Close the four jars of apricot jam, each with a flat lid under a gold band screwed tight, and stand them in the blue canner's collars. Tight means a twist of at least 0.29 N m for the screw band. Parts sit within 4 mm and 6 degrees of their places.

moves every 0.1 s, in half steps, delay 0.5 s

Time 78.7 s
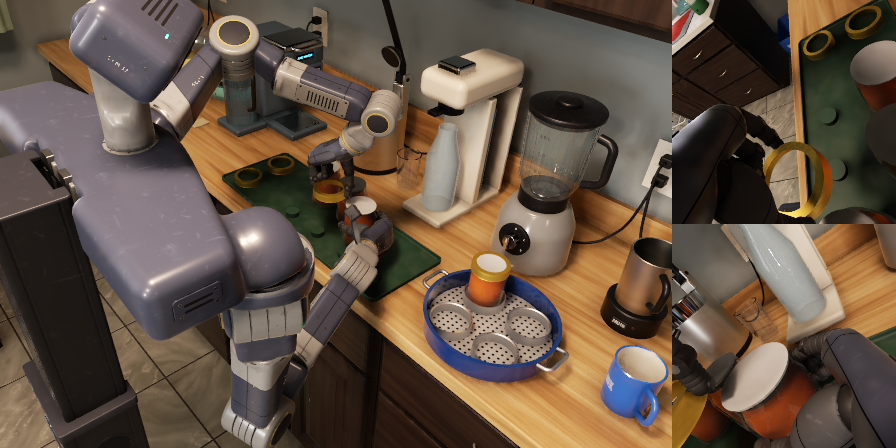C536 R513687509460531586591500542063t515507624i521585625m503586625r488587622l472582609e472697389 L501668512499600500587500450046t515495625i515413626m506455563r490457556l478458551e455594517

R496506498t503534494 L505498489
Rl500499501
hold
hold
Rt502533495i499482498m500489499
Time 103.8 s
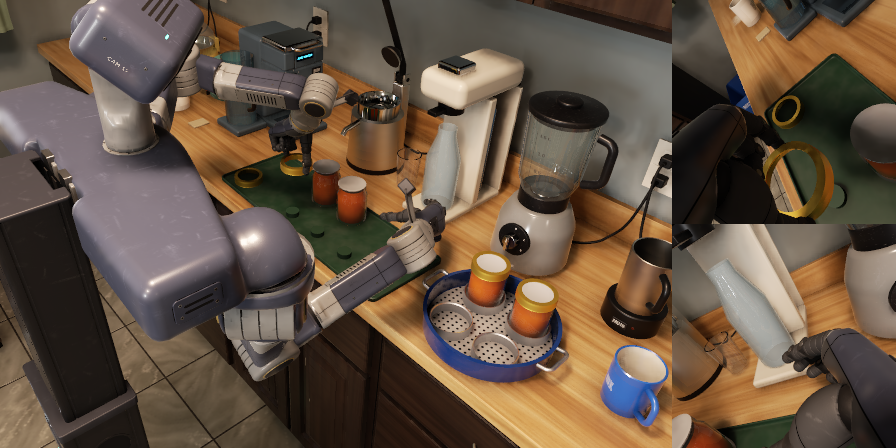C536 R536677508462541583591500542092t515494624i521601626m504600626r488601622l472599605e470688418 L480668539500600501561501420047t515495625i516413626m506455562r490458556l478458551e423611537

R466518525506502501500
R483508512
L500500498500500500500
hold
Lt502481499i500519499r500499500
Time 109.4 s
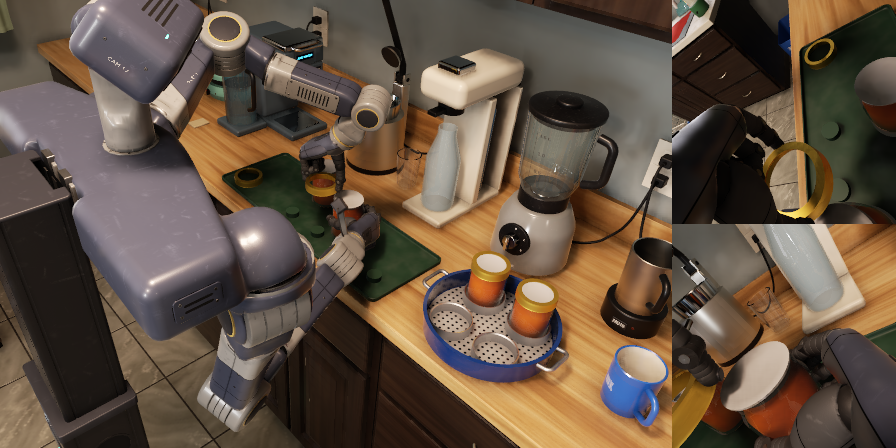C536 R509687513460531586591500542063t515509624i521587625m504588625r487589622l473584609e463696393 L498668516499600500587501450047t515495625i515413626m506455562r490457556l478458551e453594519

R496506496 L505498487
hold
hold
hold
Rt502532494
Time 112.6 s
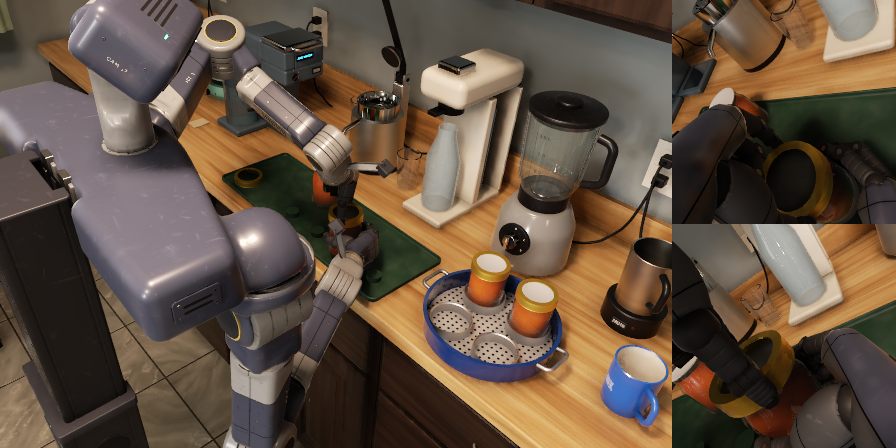C536 R507690504459531586590500543063t515509624i521587625m504588625r488589622l473584609e473698380 L508676504499600500457500410046t516495625i514412626m506455562r490457556l478458551e438598529

L498502496498574500500
L498502498498570500500
L498502498498570500500
L498502498498572500500e501590506
L498502498498576500500e518596502
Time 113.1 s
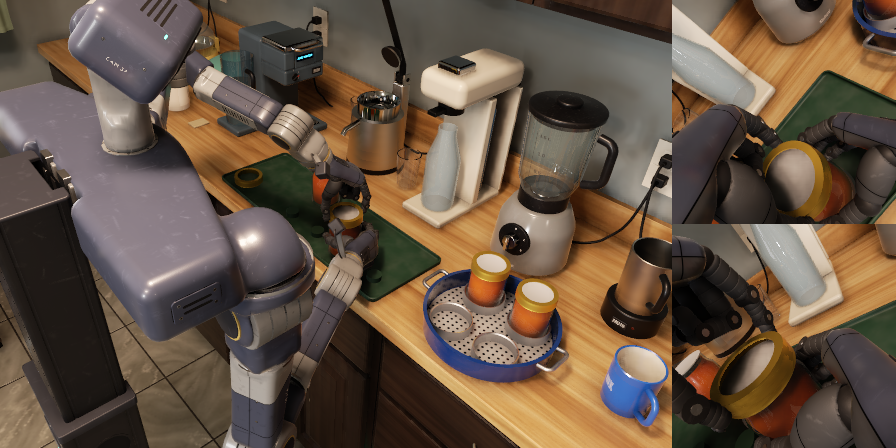C536 R507690504459531586590500543063t515509624i521586626m504588625r488589622l473584609e473698380 L508676503499600501402499479046t515494625i514412625m506455562r490457556l478458551e414609537

Re500500502 L498502498500582500500
L498502496500596502500
L500502496500606502500
L500502496500610502500
L498502496502596500500e594494477
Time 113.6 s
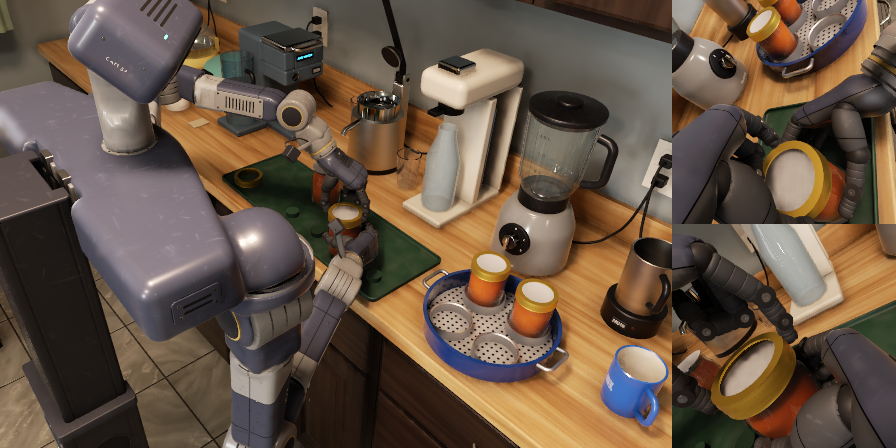C536 R507690504459531586590500543063t515509624i521586626m504588625r488589622l473584609e473699380 L508676503500600500411500546046t515494625i514412625m506455562r490457556l478458551e412626538

L498500496500556500500
hold
hold
Lt502483500i502517499
Lt501492500i501508500
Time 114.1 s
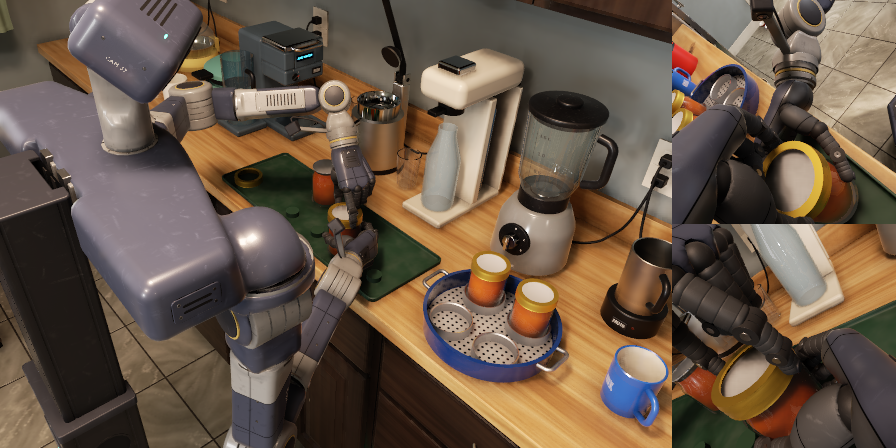C536 R507690504459530586590500543063t515509624i521586626m504588625r488589622l473584609e474698380 L508676503500600500484500599046t514494624i514412625m506455562r490457556l478458551e434632534

Lt500501500i500499500
Lt500501500i500498500
Lt500502500i500497500
Lt500503500i500496500
Lt501506500i500494500m500501504r500501502l500501501
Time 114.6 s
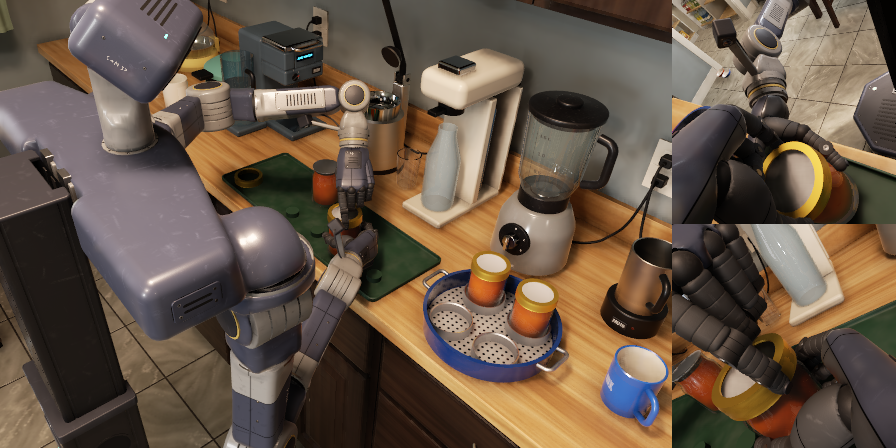C536 R507690504459530586590500543063t515509624i521586626m504588625r488589622l473584609e474698380 L508676503500600499500501600047t514495624i514413625m506455562r490457556l478458551e436632534

Lm500501506r500500504l501502505
Lt501503500i501497500r500501504l500502504
Lm500500506r500502506l501502504
Lm500500505r500502505l500501504
L500498498502488500500i500499500m500501505r500501504
L500494498502472502500l500500503
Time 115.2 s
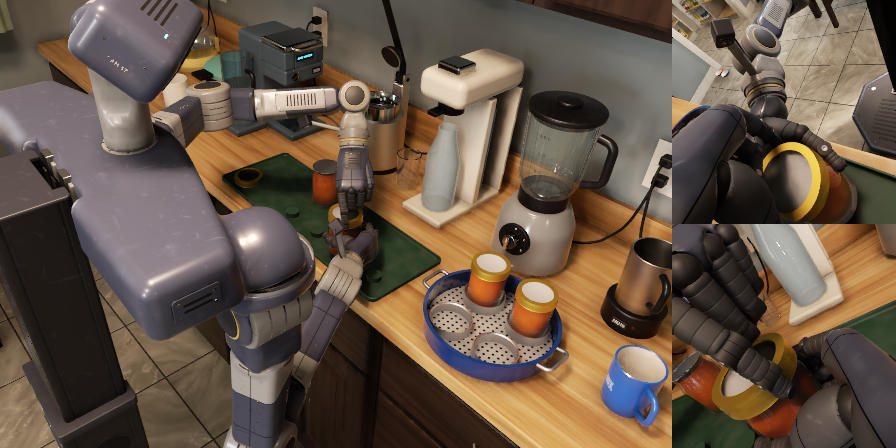C536 R507690504459530586590500543063t515509624i521586626m504588625r488589622l473584609e474698380 L508677503500600499500501600056t514502624i514406625m506455564r490458557l478459551e436631534

L500494498502444502500r500500502e453498514
L500496498502416500500
L498496498502400498500e411488518
L498498498502398498500
L498498496500406498500e436448508
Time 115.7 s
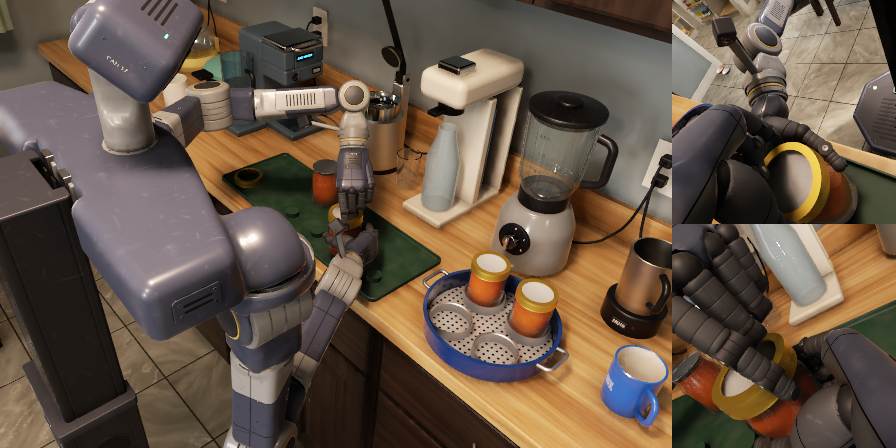C536 R507690504459530586590500543063t515509624i521586626m504588625r488589622l473584609e474698380 L508676503500600500493500600058t515503624i515403625m506456573r490459565l478461558e434632535

L500498496500418496500
L500498496500426498500
L500498496500428498500
L500498496500428500500e514468497
L500498496500430500500
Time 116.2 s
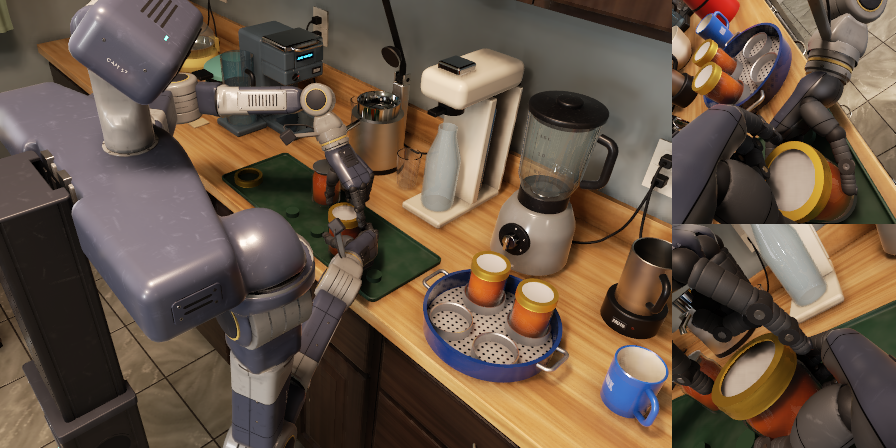C536 R507690504459531586590500543063t515509624i521587626m504588625r488589622l473584609e473698380 L508676503498600502422498562058t515503624i515403625m506457574r490460566l478461559e414625538

L500498498502424500500
L500498498502416498500
L502498496502408498500
L502500498500400500500e602496478
L500500498502396500500
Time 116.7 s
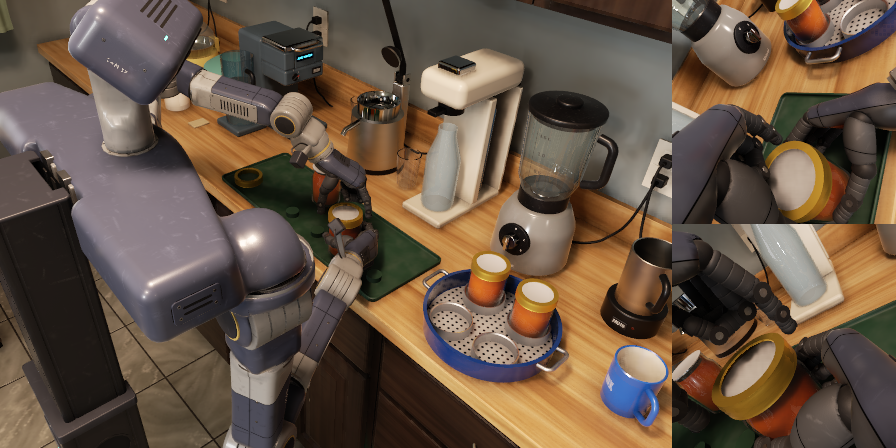C536 R507690504459530586590500543063t515509624i521587626m504588625r488589622l473584609e473698380 L508676503499600501400499496058t515503624i515403625m506457574r490460566l478461559e413613538

L500500498502394500500e607508462
L498502496502394502500e602486450
Rt501534494m501490499r499495500l501500500 L498502496502394502500e591448437
L498500496502392502500e576432431
L498500498500392500500e562452436
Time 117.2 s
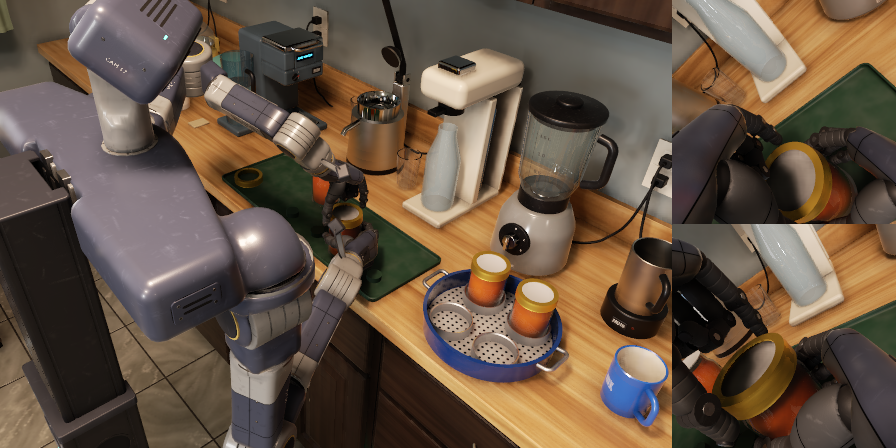C536 R507690504459530586590500543063t515509624i521587626m504588625r488589622l473584609e473698380 L508676503500600500437500422058t515503624i515403625m506457574r490460566l478461559e436612533

L498498498500394500500e549476447
L498500498500394500500e542486452
L500500498500412500500e529492465
L500498498500454500500
hold
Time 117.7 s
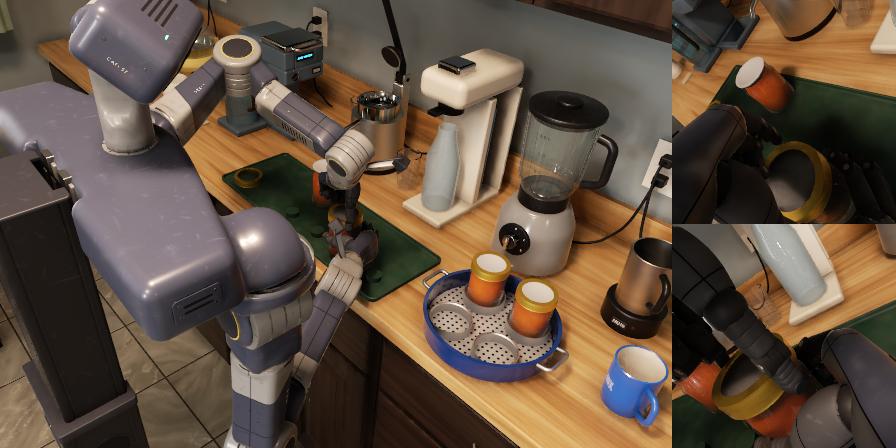C536 R507690504459530586590500543063t515509624i521587626m504588625r487589622l473585609e474698380 L508676503500600501533501405058t515503624i515403625m506457574r490460566l478461559e459601518

L496500498500500500500
L498500498500500500500
hold
hold
L498498498498500498500t500493500i500506500
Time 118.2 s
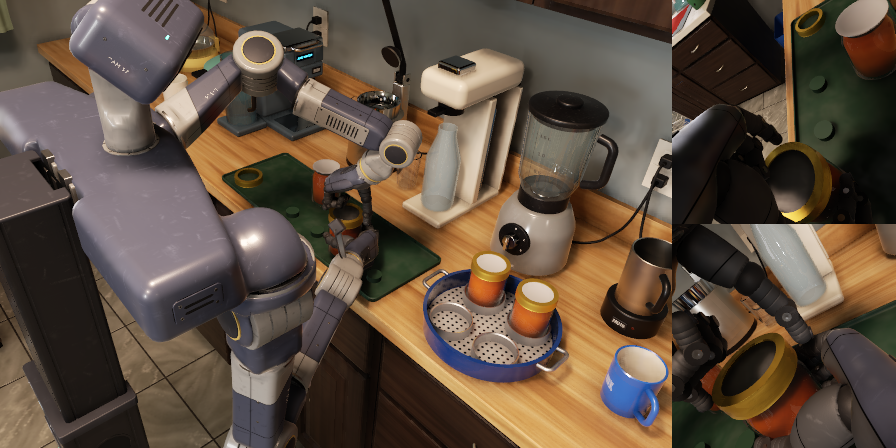C536 R507690504459530586590500543063t515509624i521587626m504588625r487589622l473585609e474698380 L508676503499600501587501450058t515503624i515403625m506457574r490460566l478461559e465599510

Rr501494500l499500500 L498496498t500488500i500512500
Lt500489500i500511500
L500498500500508500500t500495500i500504500
Rl500498500 L500500500500548500500t501490500i501509500m500500498r500500497l501500498
L498500498500588498500t500482500i501517500m500500497e478466506
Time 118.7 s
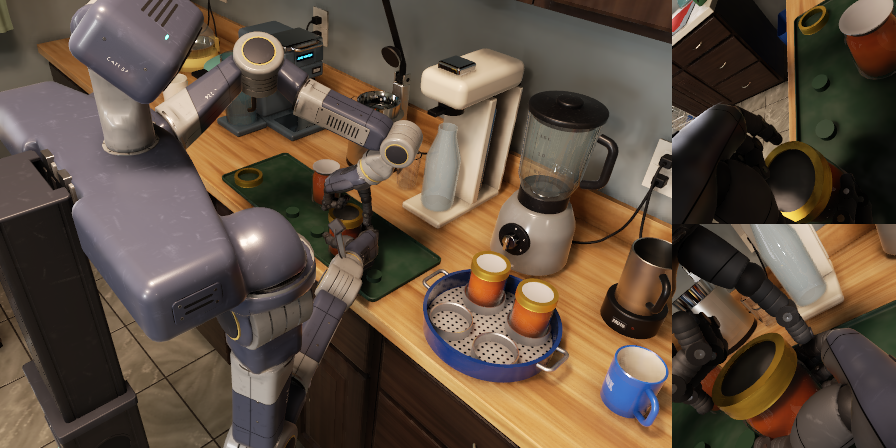C536 R507690504459530586590500543063t515509624i521587626m504588625r487589622l473585609e474698380 L508676503499600501587501451058t515503624i515403625m506457574r490460566l478461559e464599511

L498498498500606498500t500482500i501518500m500500497r500500497l501499497
L498500498500608500500t500479499i502521499m500500497r500500497e455480530
L498500498500608500500m500500497r500500497l501500498e443506552
L498500500500608500500m500500497r500500497l500500498e428526567
L498500500500608500500m500500497r500500497l500500498e413542575
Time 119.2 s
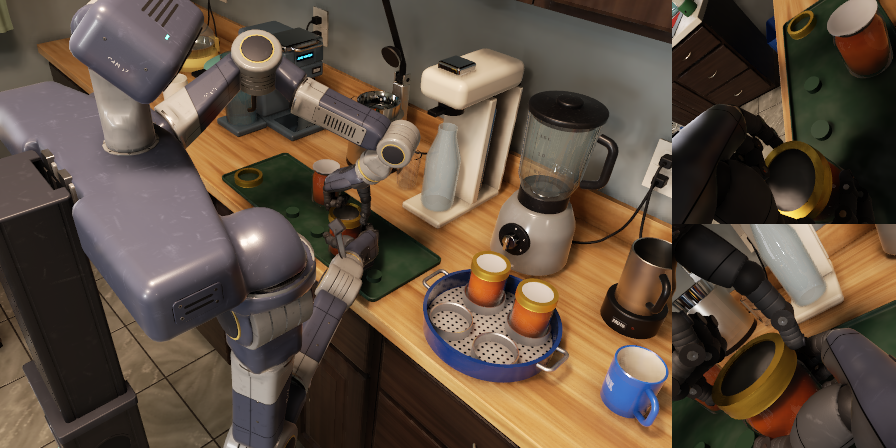C536 R507690504459530586590500543063t515509624i521587626m504588625r487588622l473584609e474698380 L508676503500600500572500430046t515495624i515411625m506457573r490459565l479461558e462595512

L498500498500608498500
L498500498500608498500m500500497r500499497l500499498e392526552
L500500496500604500500e390536547
L500500498500594500500
L498500498498584498500m500499498r499499499l500499499e423530517
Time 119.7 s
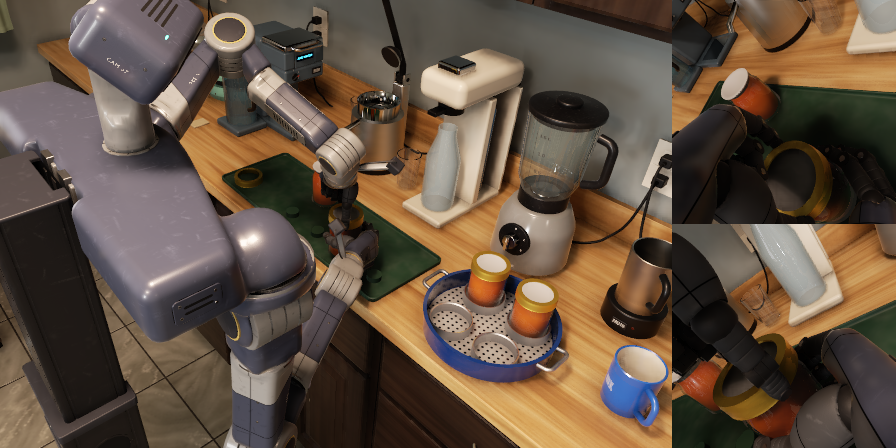C536 R507690504459530586590500543063t515509624i521587626m504588625r487588622l473584609e474698380 L508676503499600500476499403045t515494625i515412625m506457568r490460560l479460555e444598526

L498500498498578498500
L500500498500572498500
L500500498500568500500m500499499r500499499l500500499
L500498498500566500500
L500498498500570498500
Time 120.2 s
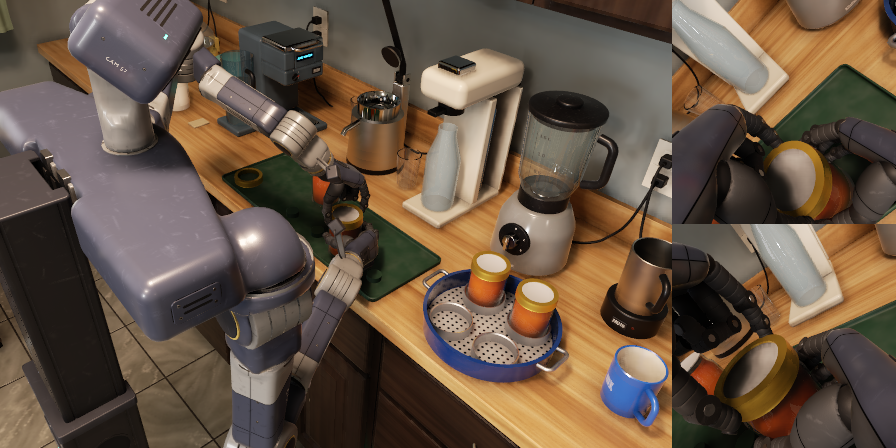C536 R507690504459530586590500543063t515509624i521586626m504588625r487588622l473584609e474698380 L508677503499600500407499464045t515494625i515412625m506457565r490459557l479459552e418605536

L500498496500574498500
L500498496500578498500e530562501
L500500496500590500500
L500500496500602500500e577534491
L500498496500610500500
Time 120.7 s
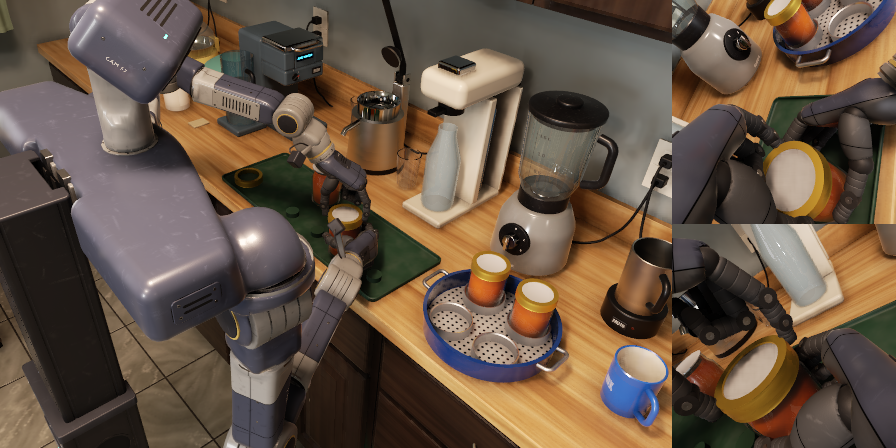C536 R507690504459530586590500543063t515509624i521586626m505588625r487588622l473584609e474698380 L508677503499600500404499530046t514494625i515412626m506455563r490457556l478459551e411617538

L500498496500608500500e604504474
L497498494500586500500
L498500496500560500500t494479498
L498500498502532500500
Rt497533493 L500502498502512500500t489480498
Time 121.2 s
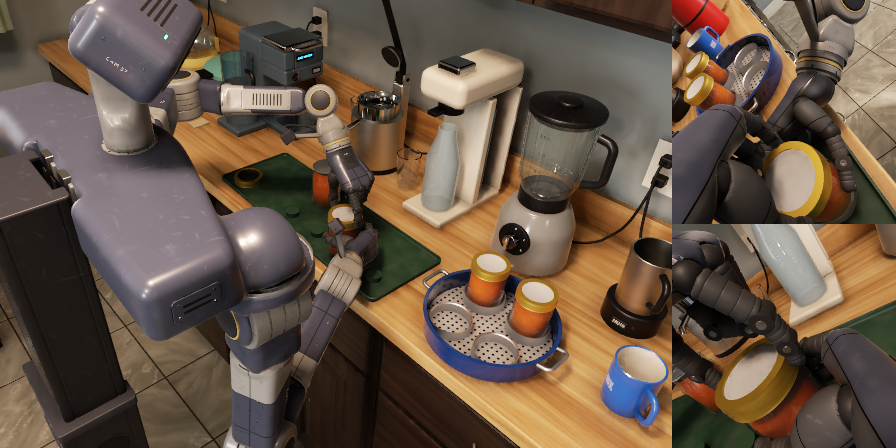C536 R507690504459531586590500543063t515509624i521586626m505588625r487588622l473584609e473698380 L508677504500600500459500591046t514494625i515412625m506455563r490457556l478459551e428629536

hold
Lt487480498i504519499
R500498496500500500500 L500500498500500500500
Rt496532494i501481499 Lt486480498
R494498499
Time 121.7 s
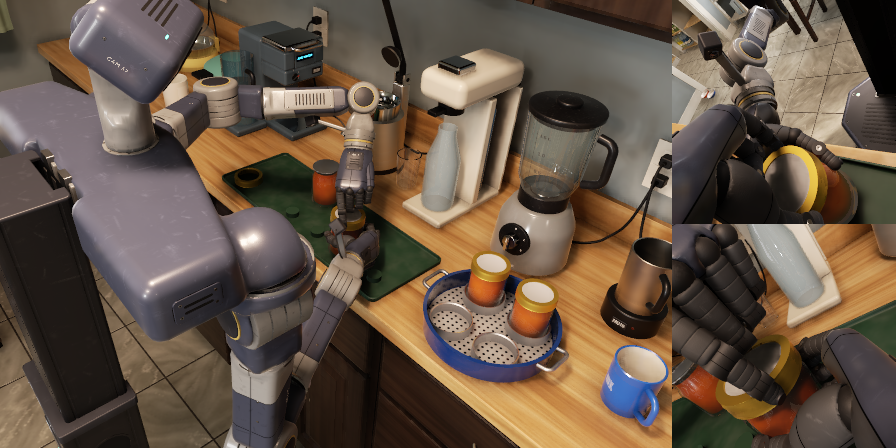C536 R508690504460530586591500542063t517509625i521587626m504588625r487588622l473584609e474698380 L508677503500600499515501599045t523493625i513413625m506455563r490457556l478459551e440628532

Lt493481498
R492500499t496528495i500483499m501490499r501495500 Lt496484499i501516499
Rt497513499i500492500m500496500r501498500 Lt497493500i500507500
Rt500499500i500501500m500501500r500501500l500501500 Lt500501500i500499500
Rt500498500i500502500m500502500r500502500l500502500 Lt499502500i500498500
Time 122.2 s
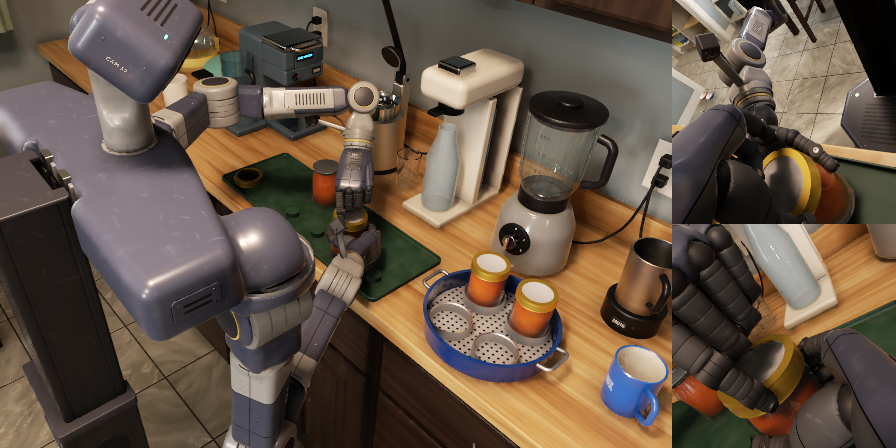C536 R509690504461531587591501541063t517510624i521587626m504588625r487588622l473584609e473698380 L508677503500600499515501599043t516492624i516414626m506455563r490457556l478459551e440629532

Rt500497500i500502500m500502500r500503500l501501500 Lt498503500i500497500
Rt500496500i500503500m500503500r500504500l501502500 Lt498503500i500497500
Rt499488500i500509500m500509500r500509500l500511497 Lt499509500i500491500m500501504r500502502l501501502
Rt498487500m500510500r500509500l499514496 L498498498t498511500i499490500m500501506r500502506l501502505
Rt498491500m500505500r500505500l499510497 Lt499508500i499494500m500500506r500500505l500501504
Ri500501500 Lt499502500m500500506r500500503l500501503
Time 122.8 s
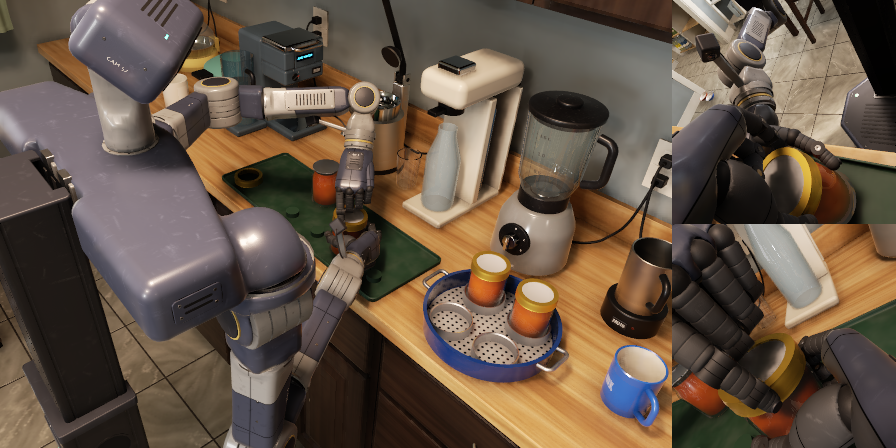C536 R508690504460530586591500542067t517508624i521590626m504590625r487591622l473585609e474698380 L508677503500600499515501599048t517495625i516411626m506455563r490457556l478459551e440629532

Lm500500505r500500502l500500502
Rt500501500 Lt500498500m500501504r500500502
Lm500501503r500500502l500500502
Lr500500502
L500500498500502500500m500500501r500500502l500500502
